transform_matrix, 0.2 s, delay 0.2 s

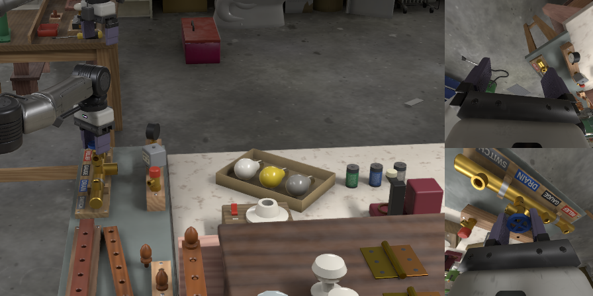R 444 -252 128, 0 -1 -100, -68 73 0, 39. L 445 150 283, 0 -2 -100, 67 -74 2, 94. Base. Camera 588 -1935 927, 9 90 -44, 100 -10 0
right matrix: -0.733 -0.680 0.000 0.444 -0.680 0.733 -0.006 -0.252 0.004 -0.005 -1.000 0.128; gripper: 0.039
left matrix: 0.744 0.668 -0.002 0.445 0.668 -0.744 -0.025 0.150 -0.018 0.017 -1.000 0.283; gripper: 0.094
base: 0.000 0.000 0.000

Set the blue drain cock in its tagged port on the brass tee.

right matrix: -0.892 -0.452 -0.002 0.444 -0.452 0.892 -0.006 -0.252 0.004 -0.004 -1.000 0.127; gripper: 0.028
